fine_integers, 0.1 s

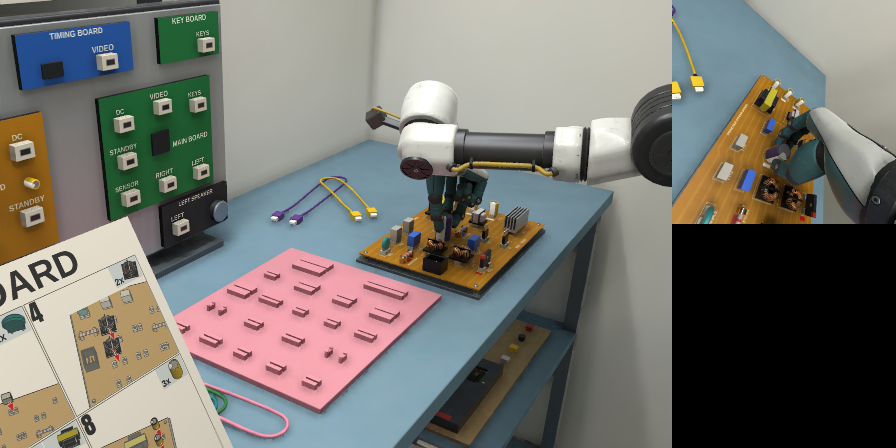R 442 -461 55, -1 1 -100, -44 -90 -1, 17, tips 15 29 124, 24 62 126, 5 60 125, -10 43 56, -22 41 51. Base. Camera 420 589 489, 17 -90 -40, -98 -20 3
44194,-46096,5479,-30522,7098,177,1722,1494,2895,12394,2411,6197,12556,541,6039,12510,-975,4313,5617,-2178,4150,5107,0,0,0

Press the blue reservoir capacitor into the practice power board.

44213,-46129,5466,-30517,7110,176,2081,1494,2595,12394,2411,6497,12555,541,6339,12510,-995,4256,5585,-2146,4149,5101,-15,-2,3
